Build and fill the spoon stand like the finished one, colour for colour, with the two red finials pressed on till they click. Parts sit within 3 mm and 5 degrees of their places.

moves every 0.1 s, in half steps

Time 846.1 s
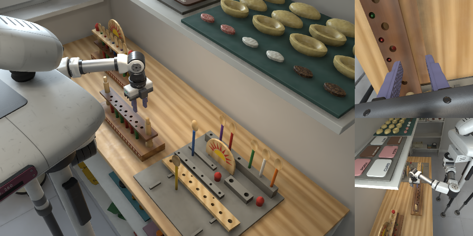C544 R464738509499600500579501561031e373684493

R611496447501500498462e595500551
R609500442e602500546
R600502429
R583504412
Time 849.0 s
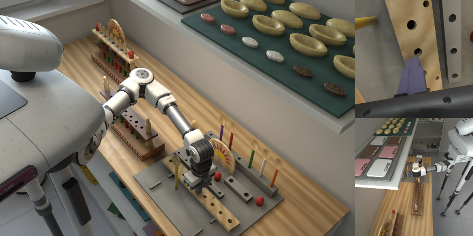C544 R520767426500600500579500561000e466694497

R500512500
R498512499
R494508495
R489506491
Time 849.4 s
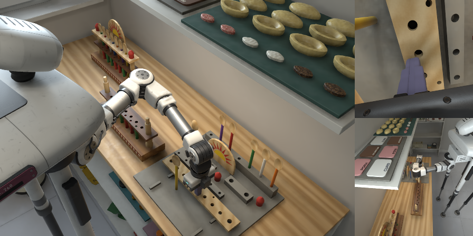C544 R519769425500600500579500561000e466694497

R487506490
R487506490
R488502492
R492498494499500502540
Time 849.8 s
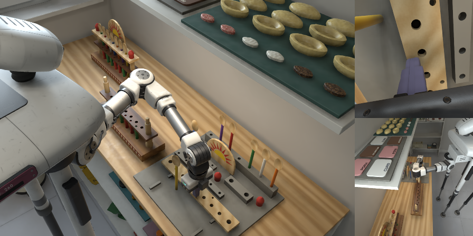C544 R517769424500600500579500561000e466694497

R496492498500500500540
R500484500500500500540
R505480504500500500540
R510480507500500500540
